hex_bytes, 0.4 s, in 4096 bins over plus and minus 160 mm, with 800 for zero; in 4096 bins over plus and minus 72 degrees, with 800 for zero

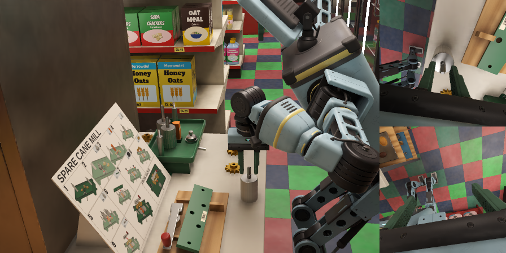R 272 442 1766, 0 100 0, 18 0 98, 110. L 126 642 1027, 0 100 0, -99 0 14, 29. Base. Camera 741, -3 44 90, 100 7 0

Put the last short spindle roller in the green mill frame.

8008008008008008000007FE7FF8097F3800800FFF800800800
